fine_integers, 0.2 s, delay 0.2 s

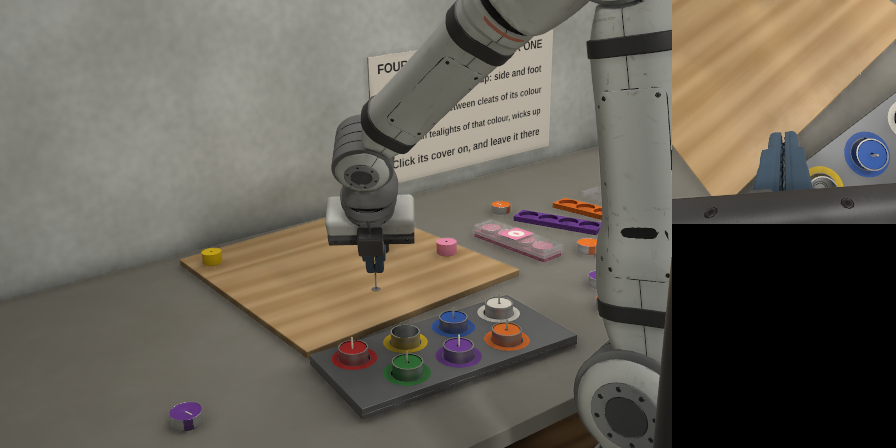R 491 17 112, 42 -32 -85, -60 -80 0, 2. Base. Camera -315 558 529, 81 -48 -35, -53 -84 -6
49084,1684,11173,27117,-9127,7819,181,0,0,0

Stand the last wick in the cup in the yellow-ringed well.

42690,1960,9235,26766,-9722,7738,406,3,0,-2
